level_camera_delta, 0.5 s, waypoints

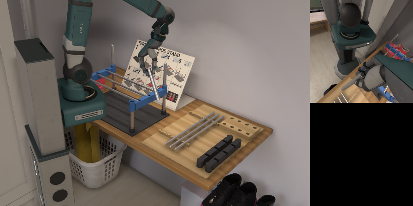R -5 586 1338, 23 87 -44, -85 40 35, 4, tips 15 37 124, 25 60 126, 6 54 123. Base. Camera 929, 1 48 88, 100 -2 0

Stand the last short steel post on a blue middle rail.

R444508528510435533496t503517493i496485494m500498499 B500500500
